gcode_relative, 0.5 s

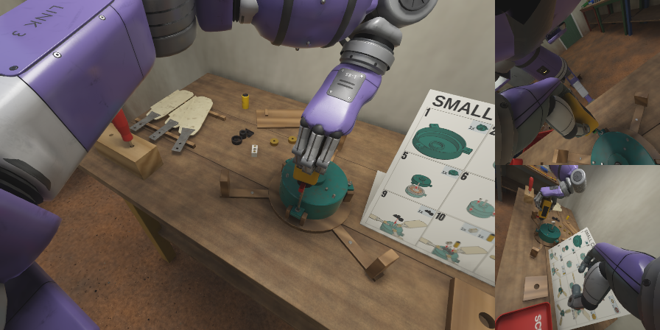R 462 -332 321, 0 0 -100, 61 79 0, 16, tips 17 25 106, 17 69 108, 6 44 74, -10 40 66. L 452 103 217, 1 2 -100, 100 -8 1, 36, tips 19 -21 125, 20 -72 126, 3 -70 125, -12 -64 121. Base. Head 32 47. Camera 161 42 488, 58 36 -73, 53 -85 0

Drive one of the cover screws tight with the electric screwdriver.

T1 G91 G1 X0.0 Y0.0 Z0.0 A0.0 B0.0 C0.0 S16.1
T2 G91 G1 X0.0 Y0.0 Z0.0 A0.1 B-0.1 C-1.8 S20.6
